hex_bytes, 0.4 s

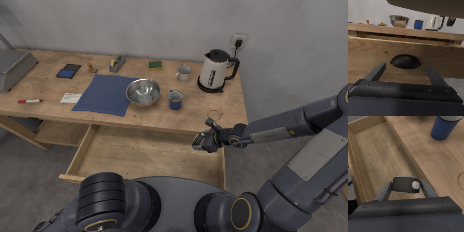R 120 660 310, -51 81 30, 51 0 86, 75. L -161 837 66, 12 9 99, 99 0 -12, 110. Camera 883, 0 83 56, 100 0 0

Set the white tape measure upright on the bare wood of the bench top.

A22BF192162F7F2A8B67D800800800800800800003
